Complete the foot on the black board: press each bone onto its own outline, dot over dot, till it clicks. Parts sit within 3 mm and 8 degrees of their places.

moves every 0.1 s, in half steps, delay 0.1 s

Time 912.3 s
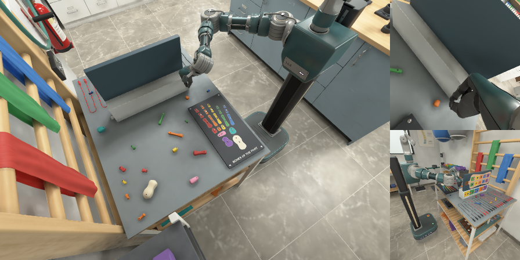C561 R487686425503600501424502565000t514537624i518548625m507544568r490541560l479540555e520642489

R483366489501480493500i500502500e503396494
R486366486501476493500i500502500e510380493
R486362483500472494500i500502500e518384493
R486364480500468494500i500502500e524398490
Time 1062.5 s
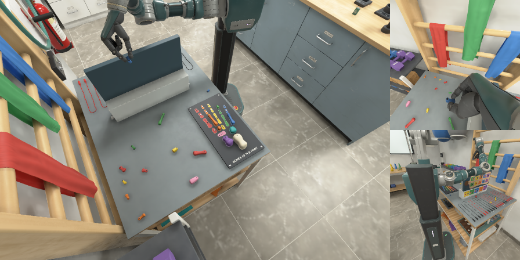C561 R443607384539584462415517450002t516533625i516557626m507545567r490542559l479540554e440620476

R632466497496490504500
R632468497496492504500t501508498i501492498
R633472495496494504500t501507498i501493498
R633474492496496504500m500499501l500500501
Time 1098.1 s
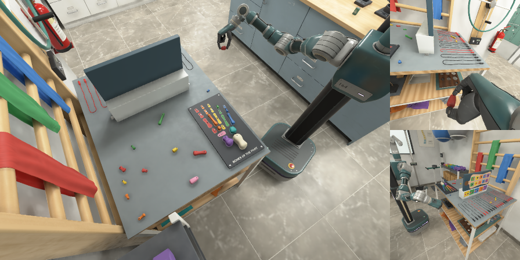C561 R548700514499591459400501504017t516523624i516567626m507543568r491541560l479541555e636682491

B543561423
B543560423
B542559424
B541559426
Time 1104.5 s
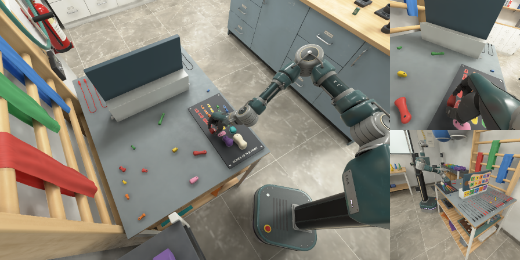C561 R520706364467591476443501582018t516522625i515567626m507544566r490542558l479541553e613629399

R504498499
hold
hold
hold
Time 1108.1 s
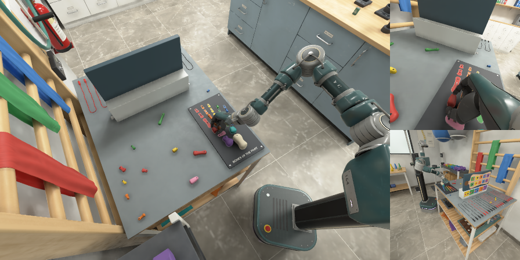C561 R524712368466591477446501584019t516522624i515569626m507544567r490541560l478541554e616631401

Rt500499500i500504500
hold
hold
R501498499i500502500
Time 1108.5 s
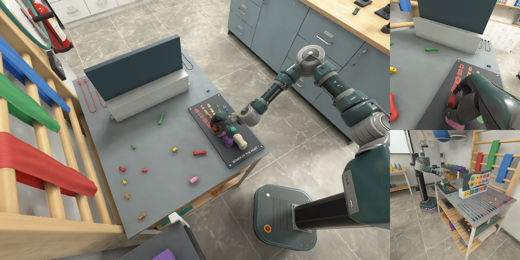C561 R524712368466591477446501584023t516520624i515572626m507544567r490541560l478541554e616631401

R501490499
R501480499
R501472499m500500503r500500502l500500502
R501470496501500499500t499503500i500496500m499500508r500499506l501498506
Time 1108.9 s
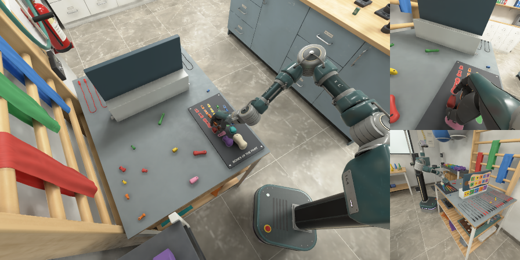C561 R524708369466591477446501584024t516520624i515574626m507544567r490541560l478541554e617630401

R499478493510500487500t499505500i500494500
R497488491516500479500t499505500i500493500e455474480
R497496491513500485500t500505500i500493500m500500501l500500501
R500498497506500494500t500504500i500493500
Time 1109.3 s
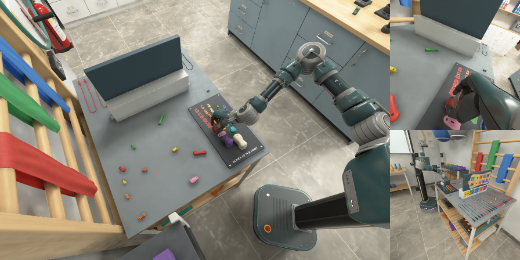C561 R524705368475595484446500584016t515525624i515568626m506544574r490540566l479539559e613627399

Rt500504500i500493500
Rt500504500i501493500
Rt500505500i501493500
Rt500505500i501493500
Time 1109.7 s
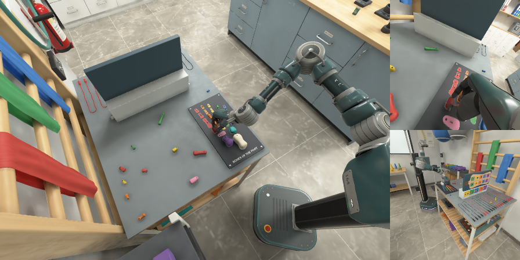C561 R524706368476596485446500584007t515529625i516559626m506544574r490540566l479539560e611626398

Rt500505500i501493499
Rt500505500i501494499
Rt500505500
Rt500505500
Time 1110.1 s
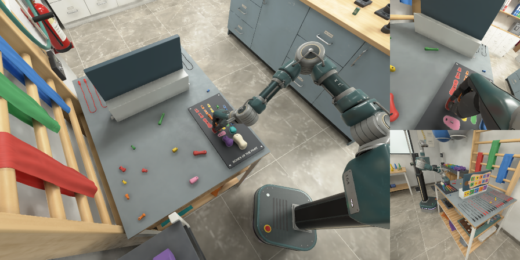C561 R524706368476596485446500584000t515536625i517552626m506544574r490540566l479539560e611626398

Rt500505500
R501500496t500506500
Rt500505498i500495498
Rt500505498m500500497r500500498l500501498
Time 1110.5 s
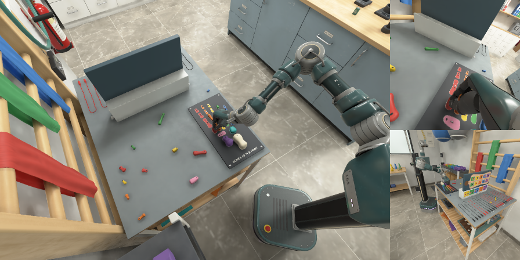C561 R524706368476596485446500584000t515540625i517552626m506544574r490540566l479539560e611626398

R501502499i501494498r500500497l501500497
R501508499m500500497l501500497
R501518499m500500497r500500497l500501498
R501528499t501510497i501490497r500501498
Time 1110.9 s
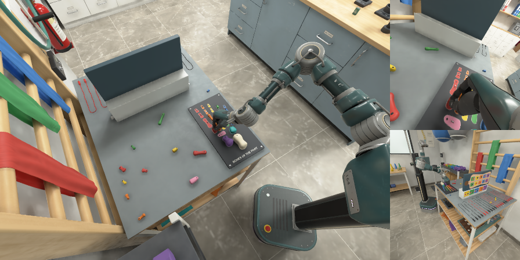C561 R524706368476596485446500584000t515539625i517551625m506544571r490540563l479539557e611626398

R501536501t502515494i502486494m500500497r500500497l500501498
R500542503i503486494m500500497r500500497l500501498
R501544504m500500497r500500497l500501498
R501544504501502496500m500500497r500501497l500501498
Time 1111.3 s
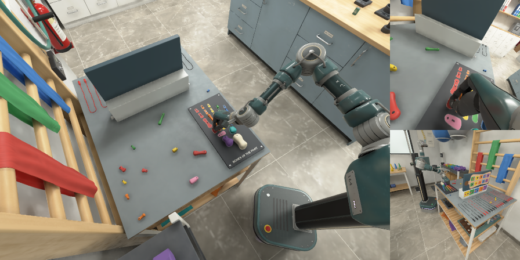C561 R524707367475595484445499584000t515541623i520550625m506544567r490541560l478541554e611627398

Rm500500497l500501498
R497542506i496488495m500501498l500501498
R497540506t501513496m500501498r499501499
R500522506i498487494r499501499
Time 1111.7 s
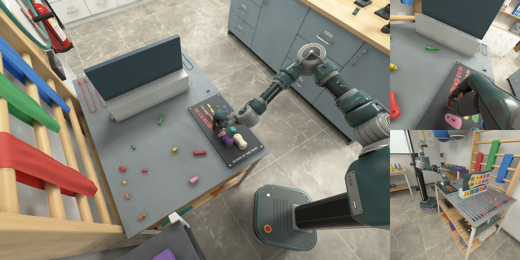C561 R524707367475596484445500584000t514542623i520550625m506544564r490542557l478542552e611627398

R500500503
R486478477504514493500t502507497i499491496m500500502r500500501l501499501e462480479
R469460443509528486500t501494500i493506500m500499507r500499504l501498505e413466449
R453462406511536480500t502481502i494520502m500500508r500498508l501498507e372470413
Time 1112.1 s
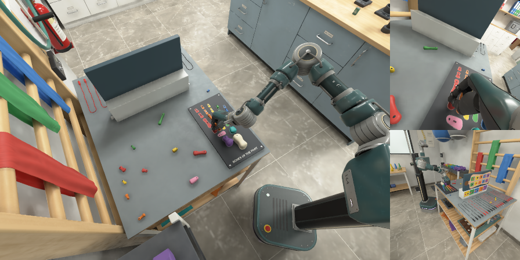C561 R522704365479597487452501588000t511545622i521546624m506545564r490542557l478542552e608626397

R446484385511542477500t504481502i498522502m500500506l500499503e355490382
R447510389509542477500i498517501m500500505r500499504l500500502e372516376
R457524408504536479500t501495500i498507500r500500502l500500502e400528382
R471528436503526483500t501499501i498501500r500500502l500500502
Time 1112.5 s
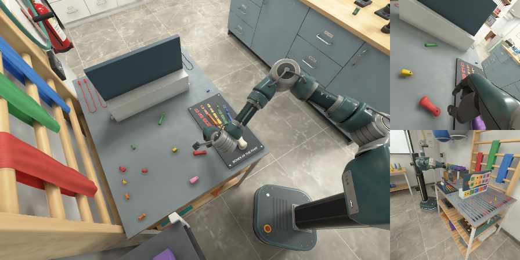C561 R511703343493600499479500598014t514526624i517568625m506544573r490540565l478540557e580624374

R480522457501518490500
R490514479500510494500l501499501
hold
R501500499
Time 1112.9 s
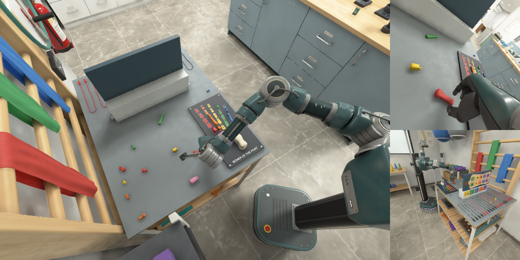C561 R508707336501600500491500600015t515526625i515568626m506544574r490540566l479539559e570629359

hold
R501500499
R494510503
R487524510500498503500
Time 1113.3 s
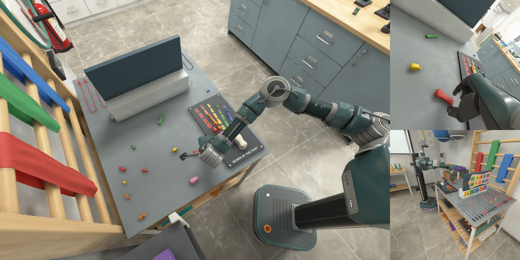C561 R508708336500600500491500600015t515526625i515568626m506544574r490540566l479539560e570629359

R490532510
R497530503
R501520499
R503510497t500504500i500497500
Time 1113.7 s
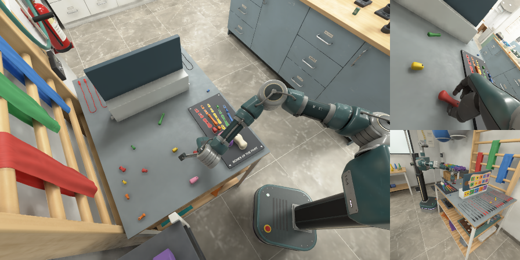C561 R505714338499600500490500599015t515526625i515568626m506544574r490540566l479539560e570633359

R503506497t500506500i500494500
Rt500506500
R501506496t500506500i500493500
Rt500506500i501492500
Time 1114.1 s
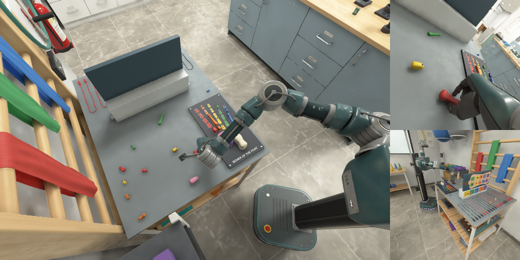C561 R505714338499600501490499600007t515532625i515565626m506544574r490540566l479539560e570634358

Rt500506499i501491499
R503508494t500506500i501489499
Rt500503499i501492498
Rt501507497i502488496m500500499r500500498l500500499
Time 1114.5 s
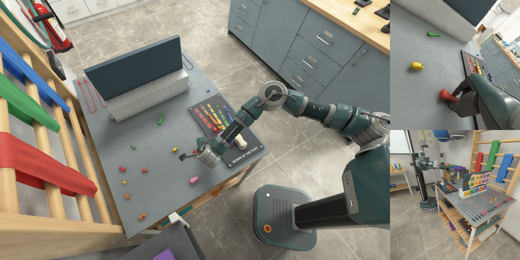C561 R505714338499600501490499600003t515535625i515563627m506544574r490540566l479539560e570634358

R503506494t501510496i502486495m500500497r500500497l500500497
R503490494l501500497
R503470494499496499500m500500497r500500497
R503456500500484500500m500500497r500500497l501501497e513464518
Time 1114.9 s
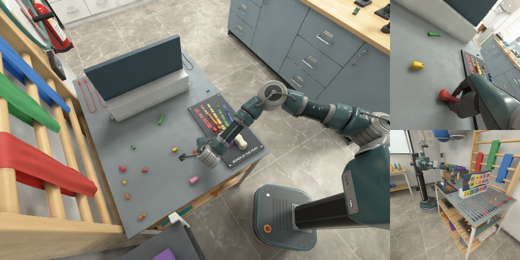C561 R505713338499600500490500599002t515535624i515561626m506544571r490540564l479539557e570633358

R506456506499466501500m500500497
R507458518500450503500m500500497r500500497l500500498
R508460531500440503500m500500497r500501497l500500498
R511470542501436501500e558472575
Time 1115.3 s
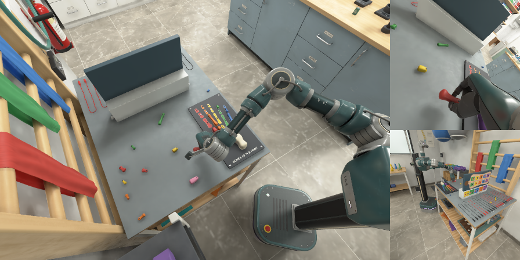C561 R506704341498600500462499592002t515535624i515561626m507544568r490540560l479540554e574626366

R514480548500434503500m500500497r500501497l500501498e566476575
R512488550500434503500
R512494552499436501500
R511494554499436501500m500501498r500501499l500501499
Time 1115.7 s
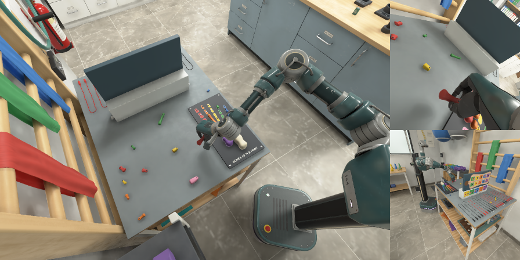C561 R508700351498600499423499563002t515535624i515561626m507544565r490541557l479541552e588620382

R514498554499434501500e576502554
R514500551499434501500e568500543
R512500550499438501500r499502499e554504531
R511502545499444501500e538506521
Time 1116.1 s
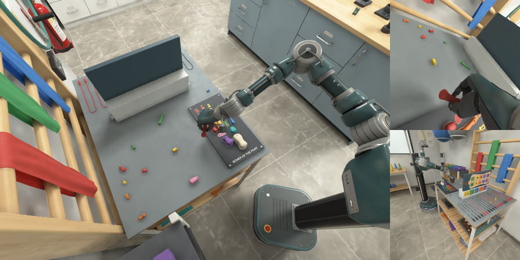C561 R511701363499600496402500520003t515535624i515561626m507545563r490542556l478542551e604621394

R507502541500450503500
R507504538500454503500
R508508537500454500500e520550514
R510508535500452500500e515570513
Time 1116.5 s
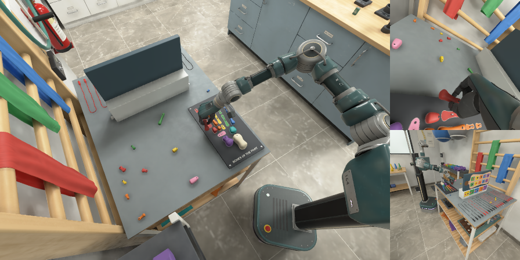C561 R512702372500600495401499484003t515535624i515561626m507545563r490543556l478542551e611623398

R513510535500450500500
R511510534499452501500
R507508524499460501500e492544494
R504506510499478501500e492528494
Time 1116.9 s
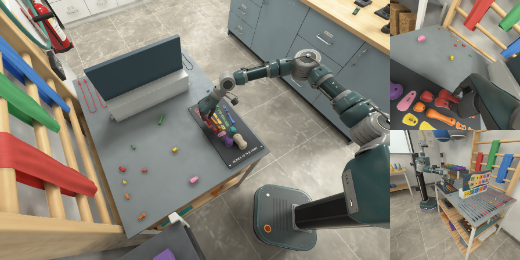C561 R514704381502600494413498451003t515535624i515561626m507545563r490543556l478542551e613635399

hold
hold
R503500497503500500500
hold
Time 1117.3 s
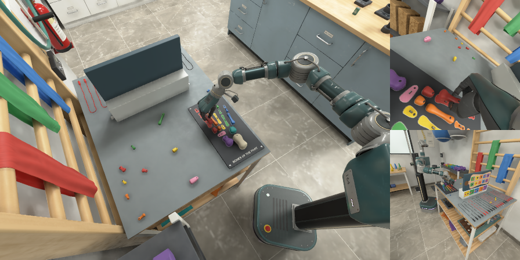C561 R514705381502600493416498446003t515535624i515561626m507545563r490543556l478542551e612638399

hold
hold
R503506497501502501500
R503516497
R503522497503502500500
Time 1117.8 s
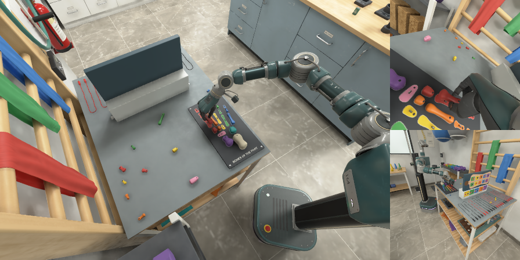C561 R514705381501600494416498446003t515535624i515561626m507545563r490543556l478542551e612638399

R501522496
R500518497
R500510500
R500506500t502510497i502488497
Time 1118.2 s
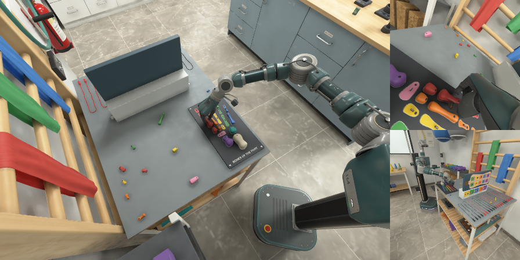C561 R514710381501600495415499447003t515535624i515561626m507545563r490543556l478542551e612640399

R503506497
R503504497
hold
hold
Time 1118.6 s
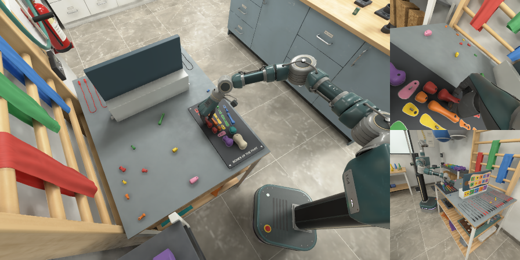C561 R514711382501600495415499447003t516535624i515561627m507545563r490543556l478542551e611641398

Rt500508498i501491497
Rt500503499i500497499
Rt500499500i500501500
Rt500499500i500501500
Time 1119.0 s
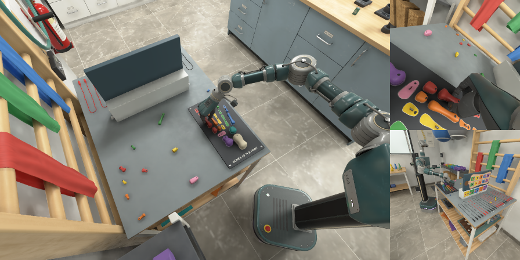C561 R514711382501600495415499447003t516535625i515561627m507545563r490543556l478542551e611641398

Rt500498500i500502500
Rt500497500i500502500
Rt500495500i500505499m500500502r500499501l500499501
Rt500497500i500502499m500501504r500499502
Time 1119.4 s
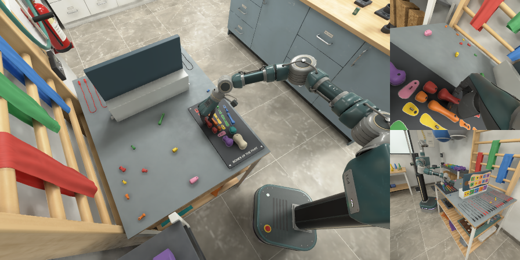C561 R514711382501600495415499447007t516533625i515564627m507545563r490543556l478542551e611641398

Ri500500499m500499505r500498506l501498505
Ri500498500m500498507r500499504l501499504
R501496496t499499500i500498500r500499507l501498504
R501488496m499499505l500500504
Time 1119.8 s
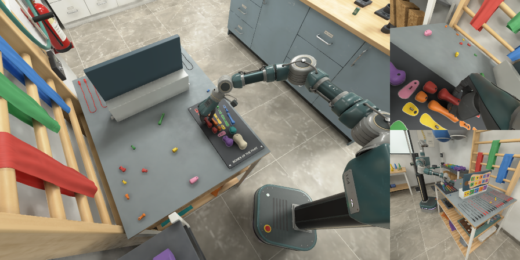C561 R514711382501600495415499447009t516531624i515565626m507544570r490541561l478540555e611641398

R503480497r500499503
R501476499m500500502r500500502l501500502
R501476499t500503500i500496500l501500501
R503484492504500501500t500505500i500493500
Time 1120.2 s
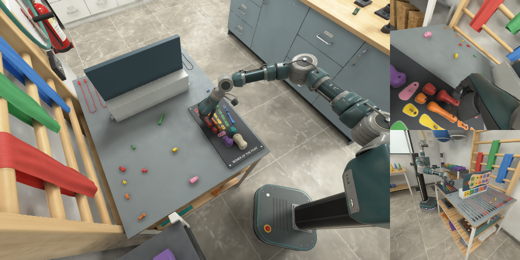C561 R514708382501600495415499447009t515530624i515564626m506543573r490540566l479539559e612639399

R504496484510500501500t500505500
R504502487t500505500i501493500
Rt500505500i501493500
R503500497t500505500i501493499
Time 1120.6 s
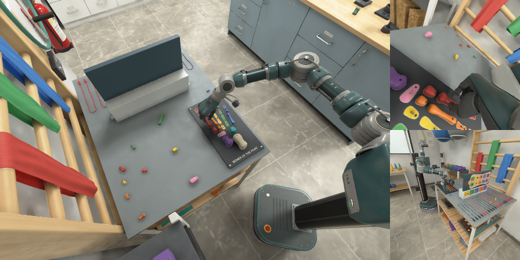C561 R514707380501600500415500447000t515535625i516558626m507543574r490540566l479539559e613638399

Rt500505500
R503500497t500505500
R501502499t500504499i501495499
R501504499t500505498i501494498m500500498r500500498l500500498
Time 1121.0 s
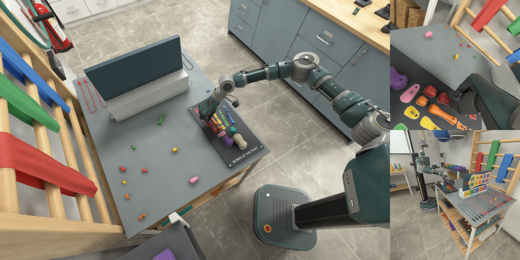C561 R515707380501600500415500447000t515540625i517552626m507543574r490540566l479539559e613638399

R500508497m500500497r500500497
R501516496m500500497r500500497l500500497
R503526497t501507498i501493498m500500497r500500497
R504534499t501508497i501493497r500501498l500501498
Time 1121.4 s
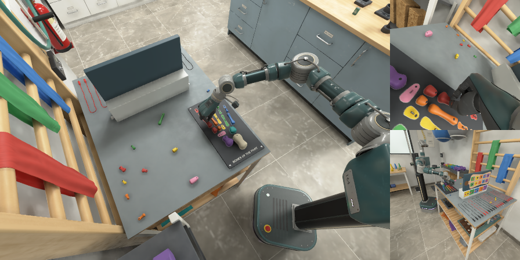C561 R514708380500600500415499447000t515539625i517550625m507543571r490540563l479539557e612639399

R506540500r500501498
R506540500t501509497i501494498m500500499
hold
hold
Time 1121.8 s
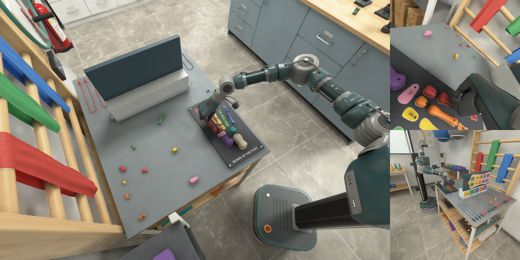C561 R514709380498600499415498447000t515538624i517548624m507543569r490541561l478540555e612640399

hold
R507516499e501494501
R508492503501502496500
R518468518501512499500t501504498i500499499m500500501r500500501l501500501
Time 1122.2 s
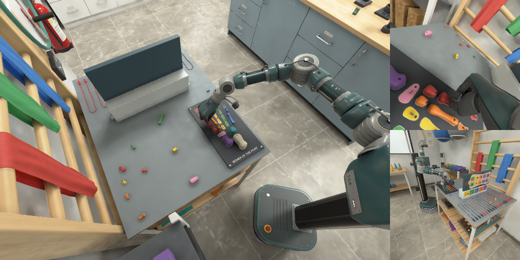C561 R514709380499600499415499447000t515538624i517549625m507543569r490541561l478540555e612639399

R535446541500526500500t501496500i499509501m500500504r500499503l500500502
R558448570500542500500t500491500i498515501m500500505r500499505l500500503
R570466594500550500500t500491500i498516500m500500504r500499503l500500502
R570484597500550500500i499511499r500500502
